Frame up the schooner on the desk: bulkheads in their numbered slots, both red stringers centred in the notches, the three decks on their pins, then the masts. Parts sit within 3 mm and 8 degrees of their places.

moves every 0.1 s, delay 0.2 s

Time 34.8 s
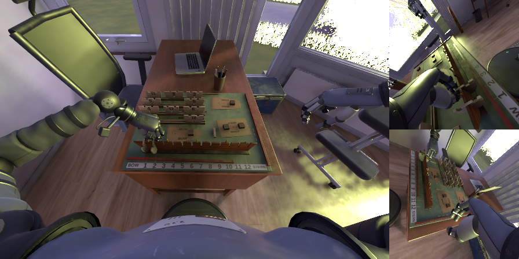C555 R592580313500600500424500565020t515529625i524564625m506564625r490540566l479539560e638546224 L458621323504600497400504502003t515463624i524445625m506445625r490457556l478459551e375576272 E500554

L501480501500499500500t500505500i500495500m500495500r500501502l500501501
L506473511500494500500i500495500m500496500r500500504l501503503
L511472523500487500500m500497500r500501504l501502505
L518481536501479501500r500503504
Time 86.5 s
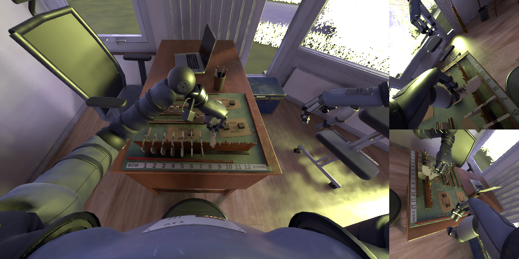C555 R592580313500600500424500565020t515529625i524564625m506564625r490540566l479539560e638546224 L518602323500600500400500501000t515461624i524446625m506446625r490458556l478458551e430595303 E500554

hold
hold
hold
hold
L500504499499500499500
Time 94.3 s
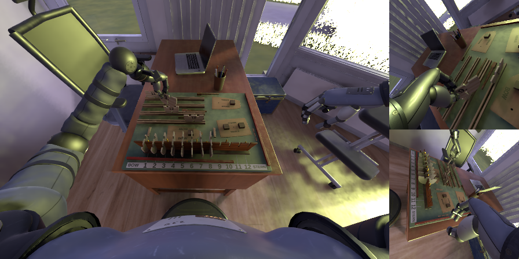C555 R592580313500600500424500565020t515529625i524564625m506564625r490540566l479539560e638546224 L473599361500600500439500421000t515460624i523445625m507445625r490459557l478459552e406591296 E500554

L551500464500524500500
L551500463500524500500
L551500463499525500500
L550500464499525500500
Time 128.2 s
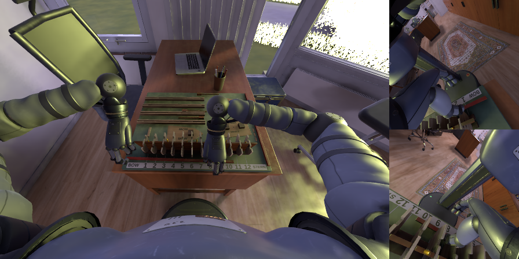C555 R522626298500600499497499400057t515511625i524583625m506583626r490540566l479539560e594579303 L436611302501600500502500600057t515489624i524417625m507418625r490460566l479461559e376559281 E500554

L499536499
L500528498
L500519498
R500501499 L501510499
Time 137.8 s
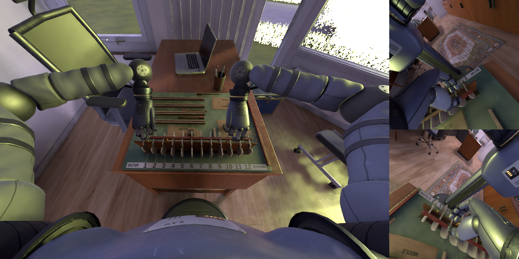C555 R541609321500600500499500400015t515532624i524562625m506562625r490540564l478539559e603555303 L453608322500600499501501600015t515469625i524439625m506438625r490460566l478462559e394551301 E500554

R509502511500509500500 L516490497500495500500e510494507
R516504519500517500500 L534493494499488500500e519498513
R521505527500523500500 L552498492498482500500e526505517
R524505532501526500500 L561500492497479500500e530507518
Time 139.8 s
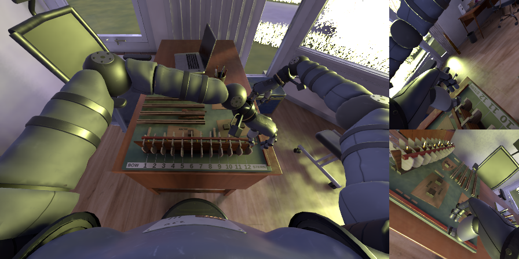C555 R581624377500600499400500501018t515531624i524564625m506563625r490540566l479539559e602562302 L565606307517598496403518519018t515470625i524437625m506437625r490460566l478462559e459543316 E500554

Re490504505 L522533495501492498500e517543496
R498499497 L509537498501496498500e504548497
L502537499501498499500e497548496
L499529499e496542495
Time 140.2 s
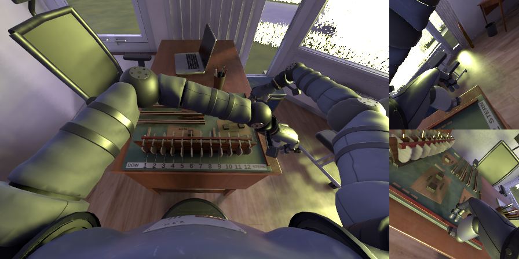C555 R581628378500600500400500501018t515531624i524564625m506563625r490540566l479539559e601564303 L580616305520598499402520502018t515470625i524437625m506437625r490460566l478462559e469558313 E500554

L499520499e496531495
L499510499e498517497
L499504499e499506499
Le499504499
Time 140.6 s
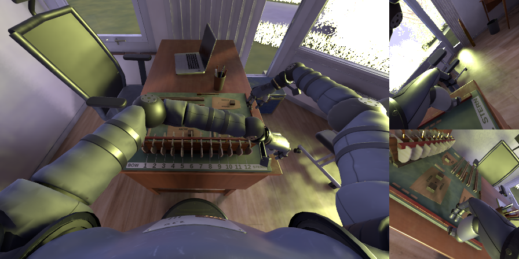C555 R581628377501600500400501501018t515531624i524564625m506563625r490540566l479539559e602564303 L580627305521598499402521501018t515470625i524437625m506437625r490460566l478462559e468571311 E500554

hold
hold
hold
hold
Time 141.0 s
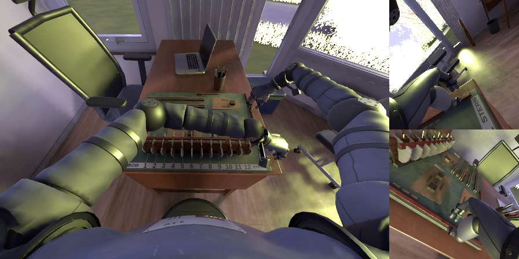C555 R581628377501600500400501501018t515531624i524564625m506563625r490540566l479539559e602564303 L580628306521598500402521501018t515470625i524437625m506437625r490460566l478462559e468572311 E500554

hold
R498499496 L499500497
hold
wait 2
R498509497 L499510499e499512497
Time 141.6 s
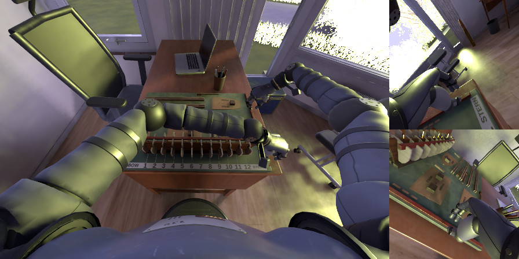C555 R581628377501600500400501501018t515531624i524564625m506563625r490540566l479539559e602564302 L580627305521598500402521501018t515470625i524437625m506437625r490460566l478462559e468572311 E500554

R497518496t500503500i500496500m500496500 L499518499t500494500i500504500m500504500e498523494
R497519496t500504500i500495500m500495500 L499519498i500505500m500505500e498524493
R498513497i499495500m500495500 L499515498t500494500i500505500m500505500e499517494
R499507496t500503501i499494500m500495500 L499508498t500494500i500506500m500505500e499510496
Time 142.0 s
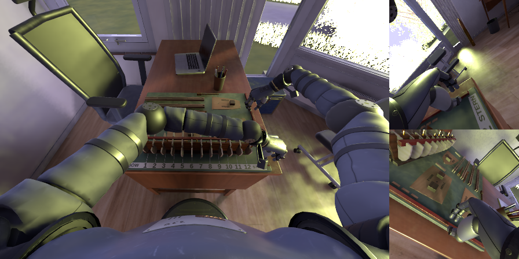C555 R580633377501600499400501501013t515533624i524561626m506560626r490540566l479539559e601566303 L580633305521598499402521501011t515466625i524440626m506440625r490460566l478462559e467578309 E500554

Rt500503500i500495500m500495500 Lt500500499i500504500m500505500e500505498
Rt500499500i500495500m501500500 Lt501497498i499504498m500503498
R501504497500500500500t501504499i500498499m500498499 L500506499t501491496i498506497m500505497r500500497l501499498
Rt501511497i499497498m500496498r500500499l500501499 Lt502485495i498507497m500506496
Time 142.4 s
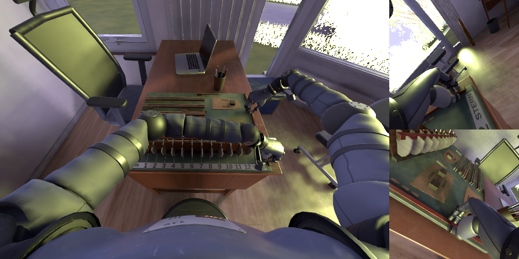C555 R580634377500600500400500501007t515534625i524556626m506556626r490540566l479539559e601567303 L580634306521598500402521501006t515463624i525442626m506442626r490460566l478462559e468581309 E500554

Rt502516495i499495497m499493497r500500497l500500497 Lr500500497l501499497
R502503497t502516495i498493498l501500497 Lt502487496r500500497
Rr500500497l501500497 Lr500500497l500500498
Rm500493497r500500497l501501497 Lr500500497l500500498
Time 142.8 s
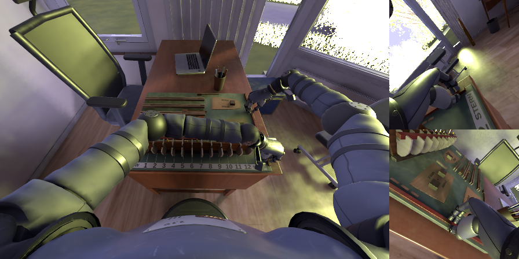C555 R580634377500600500400500501006t515535624i524556625m506556625r490540563l479539557e601567303 L580634305521598500402521501004t515462624i524442625m507442625r490460562l479460556e467581309 E500554

Ri499493497
Rr500500497l500500498 Lr500499497l500499498
Rl500500498
R501501497r500501497l500500498 L500503499
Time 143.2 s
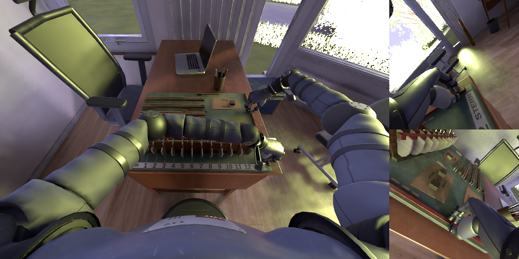C555 R580634377500600500400500501005t515535624i524555625m506556625r490540560l479540554e601567303 L580634305521598500402521501004t515462624i524442625m507442625r490460559l479460554e468581309 E500554

R501493497 L500494499r500499498l500499498e499502500
R501480498 L500482499e498502500
R500460498t501515495r499501499l500501499 L500463498t501491497i499504499m499504499
R499445497 L499446497t501494498i499503499m500502500r499499499
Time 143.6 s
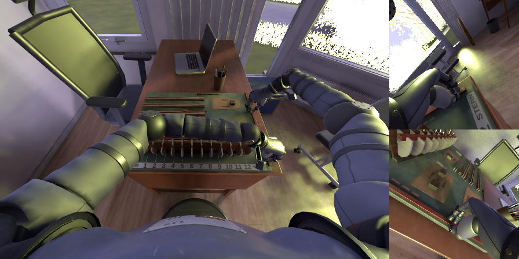C555 R580631377500600500400500501005t515535624i524555625m506556625r490541557l479540552e602565302 L579630305521598499402521501000t516455622i523446624m506446623r490458557l478459551e466581308 E500554

R498438496 L498438498t499505502i500500501m500499502r500502510l501502509e498463512
R498440497500501500500r500501499l500501499 L495441498500501500500t499503503i501502501m500502502r500502510e497461511
R498454499500504500500 L487454499500505500500t499501502i501503501e490470509
R497470499500508500500 L479470500500508500500t500501500i500501500m500501500l500500502e481480508
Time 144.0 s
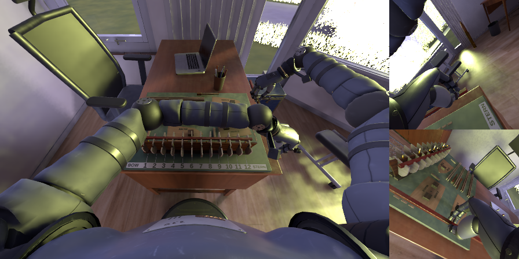C555 R580606377500600500400500502005t515535624i524555625m506556625r490542557l478541551e607554300 L579606305521598500402521502000t515458624i524446625m506446625r490460564l479461558e466567313 E500554

R496486498500509500500 L476486501500508500500t501493497i499504498m500504498r500500499l500500499e478486507
L485496500500505500500t501487496i498507498m500506497r500500497l500500497
Lt501487496i498507498m500506497l501500497
Lt500497499i500502499m500502499r500500497l501500497
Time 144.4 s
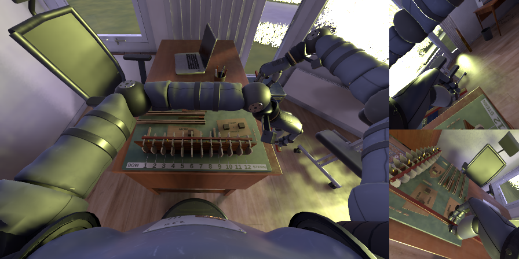C555 R579597377501600500401501512005t515535624i524555625m506556625r490542556l478542551e610550298 L571597306521598498403521512000t515456624i524449626m507449625r490460564l479461558e459560316 E500554

R500500498 L500501498i500502499
Lt500501500i500499500m500499500
Lt500508500i501492500m500492500r500500502l500500502
Lt500514500i501486501m500487500l500500503
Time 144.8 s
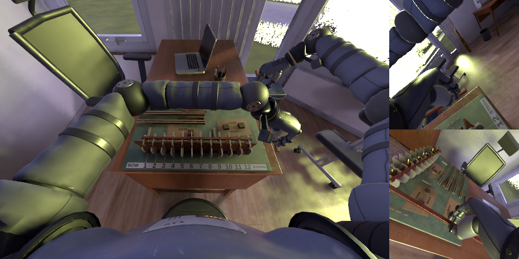C555 R579597377500600500401500512005t515535624i524555625m506556625r490542556l478542551e610550298 L571597305521598498403521512000t515457624i524448625m507448625r490460562l479461556e458560316 E500554

Lt500514500i500487500m500487500
Lr500500502l500500502
hold
hold
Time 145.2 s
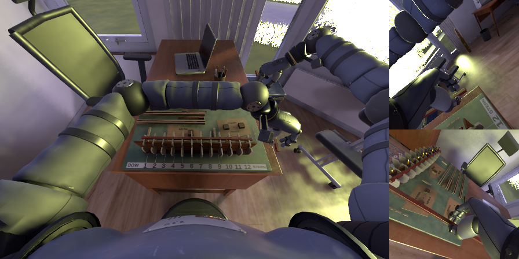C555 R579597377500600500401500512005t515535624i524555625m506556625r490542556l478542551e610550298 L571597305521598498403521512023t515472624i524434625m507434625r490460565l479461559e458560316 E500554

hold
L500500499501500501500
L500500499501499503500
L501500498502498507500
L502501498502498510500
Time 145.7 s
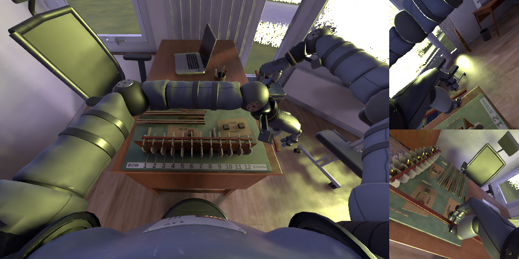C555 R579597377500600500401500512005t515535624i524555625m506556625r490542556l478542551e610550298 L571597306520598498403520512024t515473624i524434625m507433625r490460566l479461559e459559316 E500554

L502500498502498511500
L501500499502498510500
L500500499502499507500
L500500498501499504500
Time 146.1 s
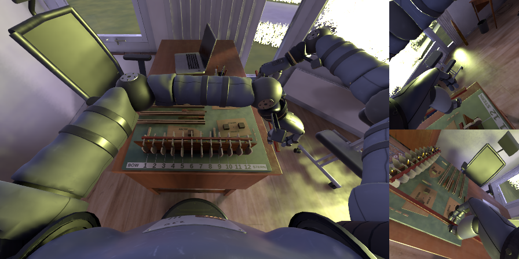C555 R579597377500600500401500512005t515535624i524555625m506556625r490542556l478542551e610550298 L571597306506600501401505509024t515473624i524434625m507433625r490460566l479461559e466552314 E500554

hold
L500501499501500501500
hold
L499501499500500500500
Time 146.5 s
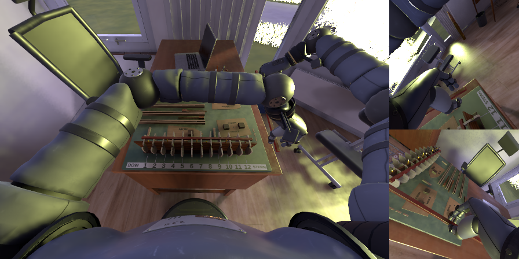C555 R579597377500600500401500512005t515535624i524555625m506556625r490542556l478542551e610550298 L571597306500600502400500508024t515473624i524434625m507433625r490460566l479461559e468551314 E500554

hold
hold
L500500498
hold
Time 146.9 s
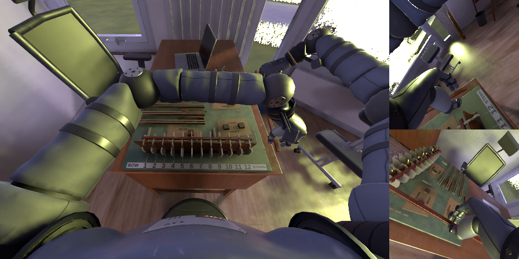C555 R579597377500600500401500512005t515535624i524555625m506556625r490542556l478542551e610550298 L571597306500600503400500508024t515473624i524434625m507433625r490460566l479461559e468551314 E500554

L500500499
L501501504
L502501510
L503502515500501500500
L504502519
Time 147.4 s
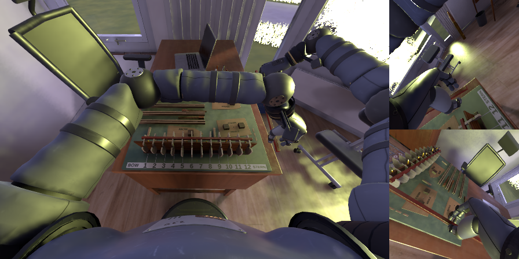C555 R579597377500600500401500512005t515535624i524555625m506556625r490542556l478542551e610550298 L571597309500600503400500508024t515473624i524434625m507433625r490460566l479461559e468551314 E500554

L505503519501501500500
L504505516t500498500i500503500m500502500
L502507509t500496500i500505500m500504500
L500507503i500505500
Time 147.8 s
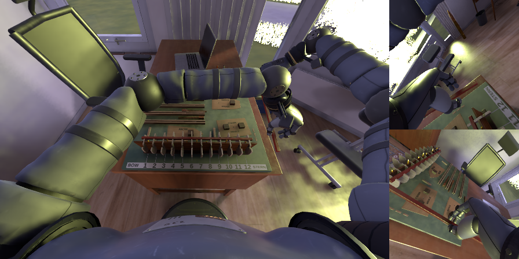C555 R579598377500600500401500512005t515535624i524555625m506556625r490542556l478542551e610550298 L573598316500600503400499509023t515472624i524434625m507434625r490460566l479461559e470553313 E500554

L500505500t500497500i500505500m500504500
L499503499t500497500i500505500m500504500
Lt500497500i500505500m500504500
Lt500497500i500506500m500504500
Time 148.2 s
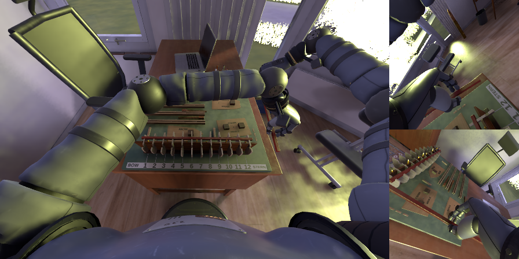C555 R579597377500600500401500512005t515535624i524555625m506556625r490542556l478542551e610550298 L573600317500600503400499509013t515468624i524441626m507439625r490460566l479461559e471555313 E500554

Lt500497501i500506500m500504501
Lt500501500i499501499m500505500
Li499500499m500505500
Lt500498499i499501499
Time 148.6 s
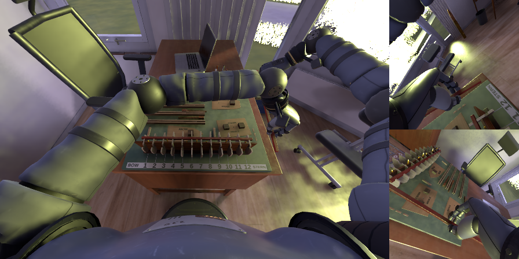C555 R579597377500600500401500512005t515535624i524555625m506556625r490542556l478542551e610550298 L573600317500600503400499509008t515467625i524445626m507444626r490460566l479461559e470555313 E500554

Lt500490498i499505499m499502499
Lt501484496i499508498m499503497r500499498l500500497
Lt501482494i499509497m499506496r500500497
Lt502484495i498509497
